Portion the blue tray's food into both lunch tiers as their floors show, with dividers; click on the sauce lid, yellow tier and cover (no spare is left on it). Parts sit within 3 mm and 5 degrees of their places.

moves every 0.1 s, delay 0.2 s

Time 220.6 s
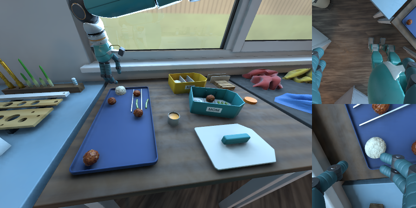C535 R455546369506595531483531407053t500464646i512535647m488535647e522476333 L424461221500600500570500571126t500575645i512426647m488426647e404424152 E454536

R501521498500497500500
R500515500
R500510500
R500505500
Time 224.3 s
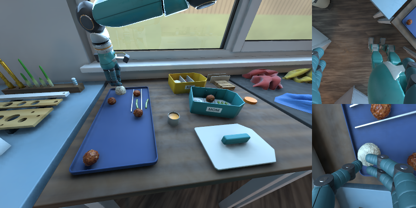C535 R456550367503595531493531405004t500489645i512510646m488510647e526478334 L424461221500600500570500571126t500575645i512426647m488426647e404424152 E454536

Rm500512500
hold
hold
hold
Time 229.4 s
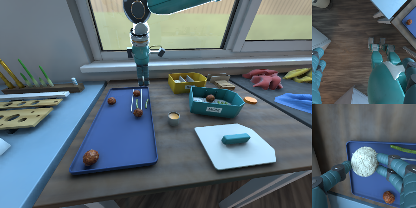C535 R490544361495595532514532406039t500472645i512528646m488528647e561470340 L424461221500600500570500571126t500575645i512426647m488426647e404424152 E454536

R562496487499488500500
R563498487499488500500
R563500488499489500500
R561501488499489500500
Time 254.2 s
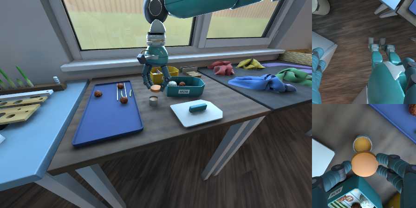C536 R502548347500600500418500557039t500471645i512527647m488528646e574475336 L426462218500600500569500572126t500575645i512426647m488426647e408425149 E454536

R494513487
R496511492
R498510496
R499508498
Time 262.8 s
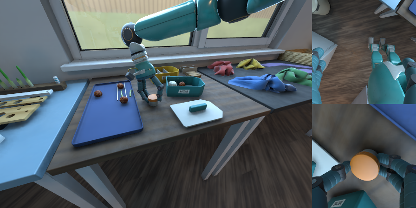C536 R499560342530593478424537553039t500472645i512528646m488527647e551486336 L426462218500600500569500572126t500575645i512426647m488426647e407425149 E454536

R500489500
R500485500
R500480500
R501477500500502500500
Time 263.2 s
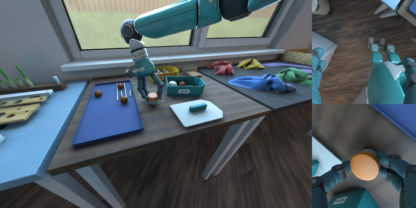C536 R499557342530593478424537553039t500472645i512528646m488527647e551485336 L426462218500600500569500572126t500575645i512426647m488426647e407425149 E454536

R503479503500510500500e507487502
R507484507500519500500e512489502
R510488510500526500500e517492502
R513490511500530500500e521494501
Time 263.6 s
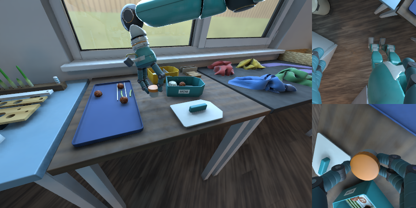C536 R500548343528593476430537561039t500472645i512528646m488527647e554480337 L426462218500600501569500572126t500575645i512426647m488426647e408425149 E454536

R514490513500532500500e524493500
R515492514500532500500
R516497514500532500500
R516497515500532500500
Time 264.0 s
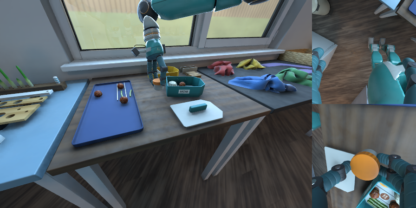C536 R505544348514593466463537585039t500472645i512528646m488527647e563476338 L426462218500600501569500572126t500575645i512426647m488426647e408425149 E454536

R517498516500531500500
R518499516500531500500m500493498
R518500516500532501500
R517501516500532500500
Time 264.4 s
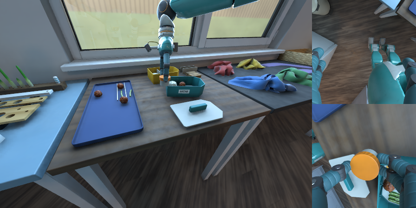C536 R512543355497593463507537593039t500472645i512528646m488527647e574474336 L426462218500600500569500572126t500575645i512426647m488426647e407425149 E454536

R517501516500531500500
R517500515500531500500
R516500513500529500500
R514501512500526500500e516485493
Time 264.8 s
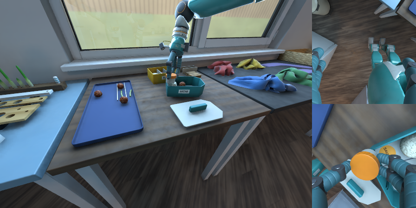C536 R519543362481593469549537579039t500472645i512528646m488527647e584471334 L426462218500600500569500572126t500575645i512426647m488426647e407425149 E454536

R511502509500521500500e513490494
R507502507501514500500e510494495
R504503503500507500500
R501500501500502500500
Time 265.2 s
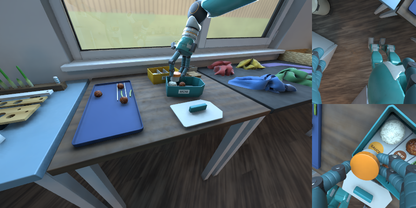C536 R525543367471593478573537557039t500472645i512528646m488527647e592466331 L426462218500600501569500572126t500575645i512426647m488426647e408425149 E454536

hold
hold
hold
hold
R500509499
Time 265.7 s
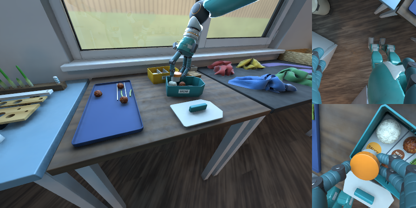C536 R525543368470593479575537555039t500472645i512528646m488527647e593465330 L426462218500600500569500572126t500575645i512426647m488426647e407425149 E454536

R500519499500500501500
R500523499
R500522500
R500521500
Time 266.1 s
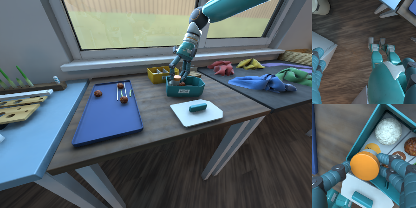C536 R525549367469593479575537554039t500472645i512528646m488527647e593467330 L426462218500600500569500572126t500575645i512426647m488426647e407425149 E454536

R500520500
R500515500
R500510500t500506499i500494499m500495499
R500505500t500502500i500498500m500498500
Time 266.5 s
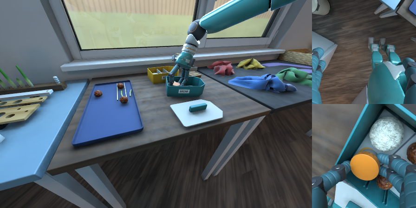C536 R525558367469593479575537554039t500472645i512528646m488527647e591473331 L426462218500600500569500572126t500575645i512426647m488426647e407425149 E454536

Rt500499500i500501500m500501500
R499500499499500501500t500499500i500503500m500503500
R499499499498500502500t500498499i500504500m500504500
hold
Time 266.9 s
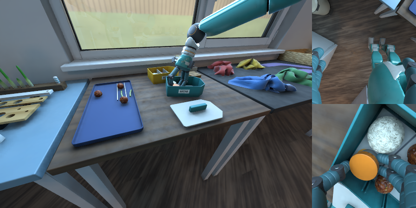C536 R525559367469593479575537555042t500469646i512529646m488527646e591474331 L426462218500600501569500572126t500575645i512426647m488426647e407425149 E454536

R499499500499500502500t500497500i500504500m500504500
R500496501495500507500t500497500i500503500m500504500
R501495502492500511500i500502500
R501497501494500509500t500497500
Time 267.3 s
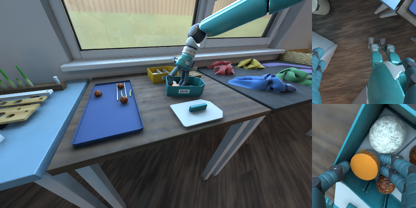C536 R525559367466591476574542553047t500468645i512533646m488531647e591474331 L426462218500600500569500572126t500575645i512426647m488426647e407425149 E454536

Rt500500501i500499500m500500501
R500499500499500502500m500499500
R499499499498500502500t500502500i500498500m500498500
R499500499497500503500t500504499i500497500m500497499
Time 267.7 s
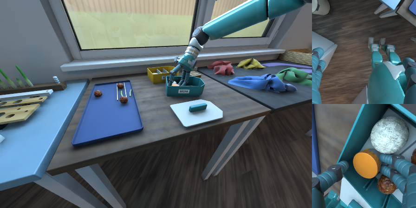C536 R525557367457585470569553550051t500465646i512534646m488534647e592477330 L426462218500600500569500572126t500575645i512426647m488426647e407425149 E454536

R499500499497500503500t500507498i500495499m500494499
R500500500498500503500t500508498i500493499m500493499
R499500499t500508499i500493499m500493499
Rt500497501i500501501m500502501
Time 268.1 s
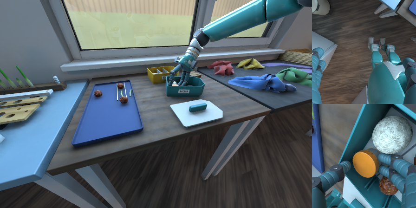C536 R525557367453582467566557548043t500471645i512530646m488530646e591479330 L426462218500600500569500572126t500575645i512426647m488426647e407425149 E454536

R500500500m500504501
hold
hold
R502498501500500499500t500497500i500502500m500502500
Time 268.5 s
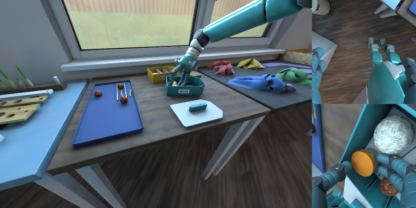C536 R525557367452581466566558548042t500470645i512529646m488529647e591479330 L426462218500600500569500572126t500575645i512426647m488426647e407425149 E454536

R503495502501500498500
R502491502
R501487500
R500479500
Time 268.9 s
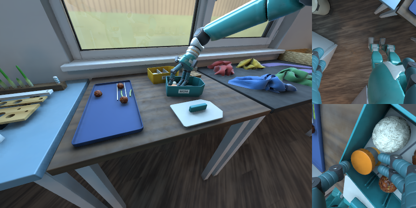C536 R525556367454582467567557548047t500467645i512531647m488531647e592478330 L426462218500600500569500572126t500575645i512426647m488426647e407425149 E454536

R500473500
R500478500
R498486499501499499500t500504500i500496500m500496500
R485490494503494496500
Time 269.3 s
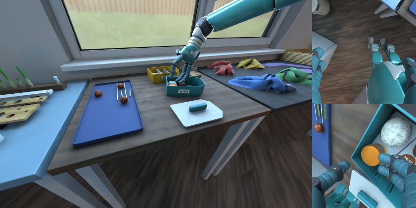C536 R525546367454582468567557548047t500467645i512531647m488531647e594473330 L426462218500600500569500572126t500575645i512426647m488426647e407425149 E454536

R471490488506489493500t500501500i500499500m500499500e483494508
R457494481508484490500t500504499i500497499m500496499e472498512
R448497477511481488500t500502500i500499500m500499500
R446501475512481488500t500503500i500497500m500497500
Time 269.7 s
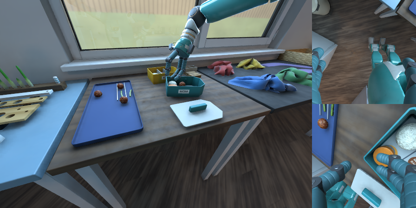C536 R517542364464588468565548559042t500470645i512529647m488529647e591470331 L426462218500600500569500572126t500575645i512426647m488426647e407425149 E454536

R445499476513481490500t500505499i500495499m500496499
R446502475514480491500t500500501i500500501m500500501
R446504475515480492500i500501500m500501500
R450505477514482493500e446503501
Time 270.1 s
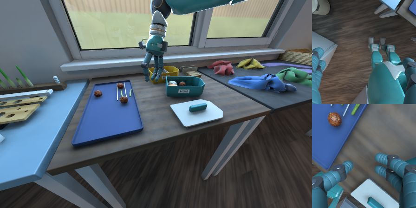C536 R489541352487597478550526583034t500474645i512525646m488525646e568471335 L422460217500600500570500572126t500575645i512426647m488426647e402423148 E454536

R456505480513484495500i500501500
R467503486510488497500
R479503490506492498500
R489501495503496500500
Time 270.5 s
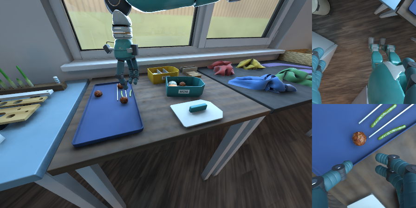C536 R474544344500600496528504596038t500472646i512527646m488527646e549475338 L426462218500600500569500572126t500575645i512426647m488426647e408425149 E454536

R497501498501498500500
hold
hold
R496513502
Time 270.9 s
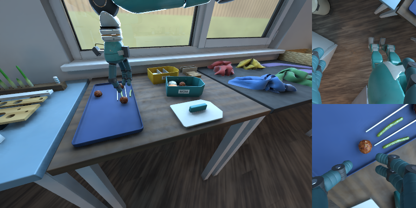C536 R469545342501600500522499598038t500472646i512527647m488527646e543476337 L426462218500600500569500572126t500575645i512426647m488426647e407425149 E454536

R492526504500500501500
R492533503
R495530502
R498522501
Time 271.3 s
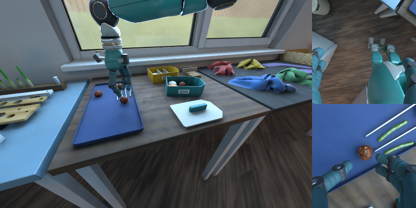C536 R467552343501600500522500598038t500472646i512527647m488527646e541479336 L426462218500600500569500572126t500575645i512426647m488426647e407425149 E454536

R500514500
R500506500
R500502500
hold
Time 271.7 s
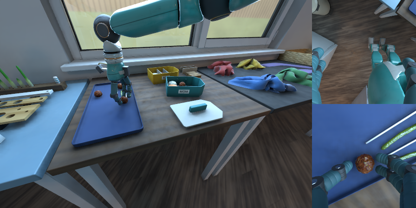C536 R467561343500600500522500598038t500472646i512527647m488527646e538485334 L426462218500600500569500572126t500575645i512426647m488426647e407425149 E454536

Rt500506500i500495500m500495500
hold
Rt500506500i500495500
Rt500506500i500495500m500495500
Rt500506500i500495500m500495500
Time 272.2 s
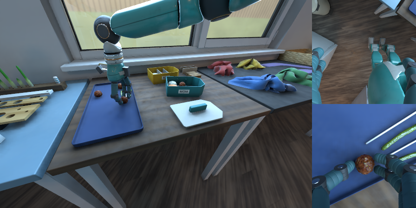C536 R467561343500600500522500598030t500477646i512523647m488523646e538485334 L426462218500600500569500572126t500575645i512426647m488426647e407425149 E454536

Rt500501499i500495500m500501500
Rt500504498i500498499m500498499
Rt500505498i500497499m500497499
R500498500i500498499m500497499
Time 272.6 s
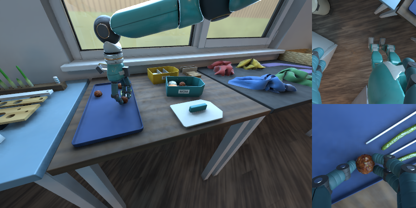C536 R467561343500600500522500598026t500479646i512521647m488522647e538485334 L426462218500600500569500572126t500575645i512426647m488426647e407425149 E454536

R500494500
R500488500t500504499
R500482500i500497499e502488503
R500483500t500503499
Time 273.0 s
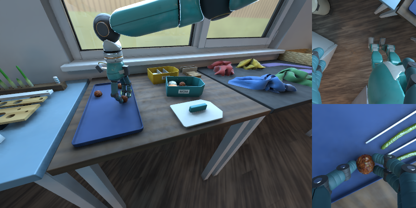C536 R467559343500600500522500598024t500480645i512521647m488522646e539484334 L426462218500600500569500572126t500575645i512426647m488426647e407425149 E454536

hold
hold
R500500500
hold
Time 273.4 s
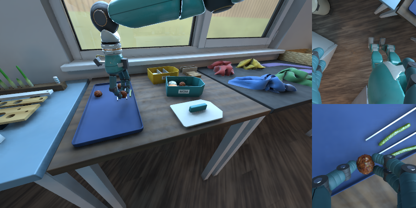C536 R467554343500600500522500598024t500480645i512521647m488522646e539481335 L426462218500600500569500572126t500575645i512426647m488426647e407425149 E454536

R502494501500501500500t500504499
R506486502500503500500
R516483506500510500500
R531487513499518500500i500497499m500497500
R543492518499525500500
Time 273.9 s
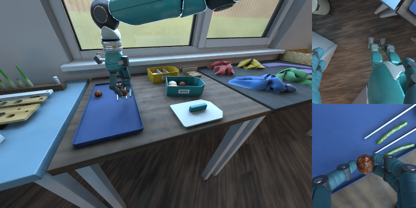C536 R468551344500600500524500597023t500481645i512521646m488521646e541479336 L426462218500600500569500572126t500575645i512426647m488426647e407425149 E454536

R550494521500529500500
R552494521500530500500t500504499i500496499m500496499e548485501
R553494521499531500500
R553496522499531500500
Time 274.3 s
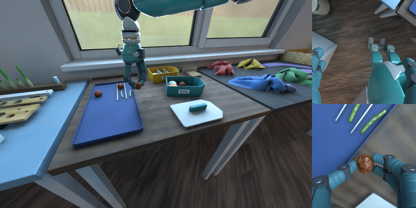C536 R485547351500600500556500583023t500481645i512520646m488521647e557475338 L426462218500600500569500572126t500575645i512426647m488426647e407425149 E454536

R553497522500531500500
R553499522500530500500
R553499522500530500500
R550500521500529500500
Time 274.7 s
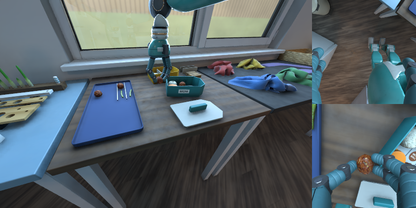C536 R508545361500600500587500549023t500481646i512520646m488521647e576469336 L426462218500600501569500572126t500575645i512426647m488426647e407425149 E454536

R546501519500527500500
R537502516500522500500
R527502511500516500500
R515501506500509500500
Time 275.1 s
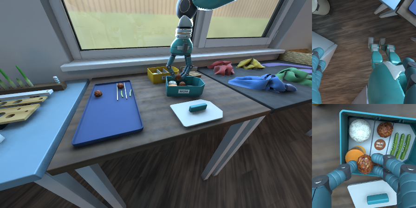C536 R529544370499600500600501508022t500481646i512520646m488521647e590463331 L426462218500600501569500572126t500575645i512426647m488426647e407425149 E454536

R506501503
hold
hold
hold
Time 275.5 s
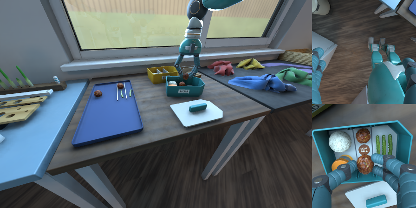C536 R537545373499600500600501492022t500481646i512520646m488521647e593461330 L426462218500600500569500572126t500575645i512426647m488426647e407425149 E454536

R498509500500500499500
R496518500
R498523500
R499523500
